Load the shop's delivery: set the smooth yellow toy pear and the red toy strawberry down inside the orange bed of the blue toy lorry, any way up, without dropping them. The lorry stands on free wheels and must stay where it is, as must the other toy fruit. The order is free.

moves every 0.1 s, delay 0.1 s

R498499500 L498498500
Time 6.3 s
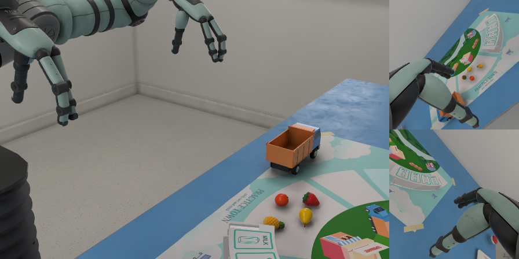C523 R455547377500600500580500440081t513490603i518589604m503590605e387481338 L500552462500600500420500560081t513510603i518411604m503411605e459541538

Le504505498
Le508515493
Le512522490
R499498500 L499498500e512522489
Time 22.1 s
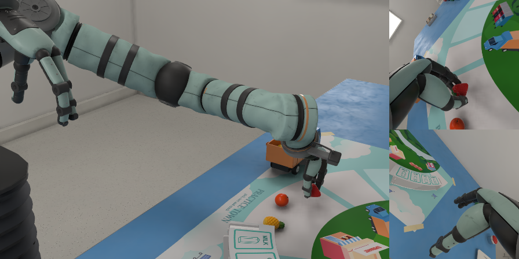C523 R455547377500600500580500440081t513490603i518589604m503590605e387481338 L557611439501600501443501418021t513479605i518445606m503446605e489570473

L497455512502496498500e505487507
L498462524502496497500
L498475537502496496500
L498487546503495497500
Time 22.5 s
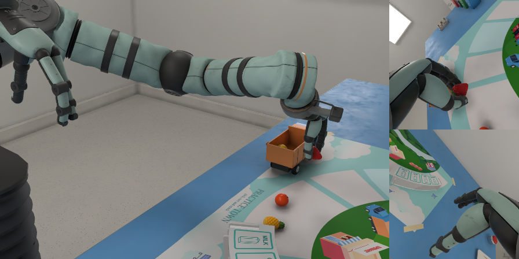C523 R455547377500600500580500440081t513490603i518589604m503590605e387481338 L557594446505600502447505416020t513479605i518445606m503446605e491566477

L498493549503495497500
L498498547503495497500
L498500545503496497500
L498502537502497498500
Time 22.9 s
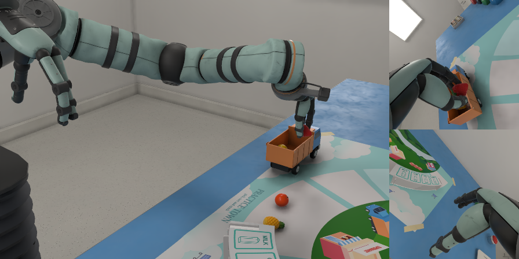C523 R455547377500600500580500440081t513490603i518589604m503590605e387481338 L556593467509599507453510412020t513479605i518445606m503446605e488565493

L498506525501498499500
L498506513501499499500
hold
L499498501
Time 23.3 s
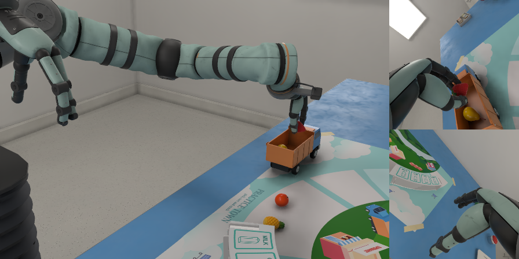C523 R455547377500600500580500440081t513490603i518589604m503590605e387481338 L556596477511599509455513411020t513479605i518445606m503446605e485565502

hold
hold
L498506501502498499500
L498514501503497499500
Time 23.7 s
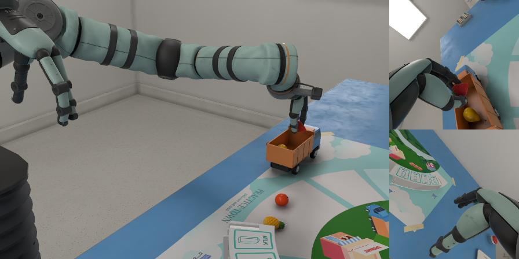C523 R455547377500600500580500440081t513490603i518589604m503590605e387481338 L556596477511599509456513411020t513479605i518445606m503446605e485565502

L498519500502499499500
L498519500
L498516501
L498512500
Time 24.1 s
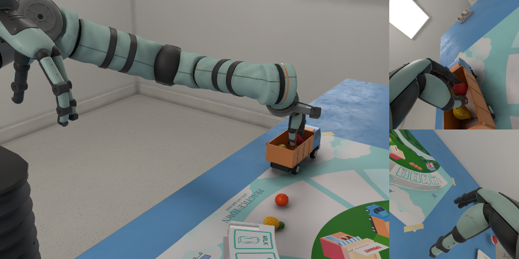C523 R455547377500600500580500440081t513490603i518589604m503590605e387481338 L556605478512599512457516411020t513479605i518445606m503446605e484568501

L498509500
L498507500
L498503500
hold
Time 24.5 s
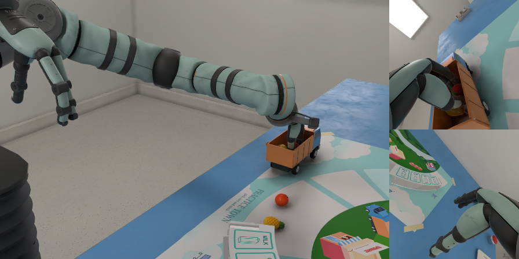C523 R455547377500600500580500440081t513490603i518589604m503590605e387481338 L556609478512599512457516411020t513479605i518445606m503446605e483570501

hold
hold
Lt501496499i499503499m500501499
Lt500501500i500501500m500501500
Li500499500m500499500
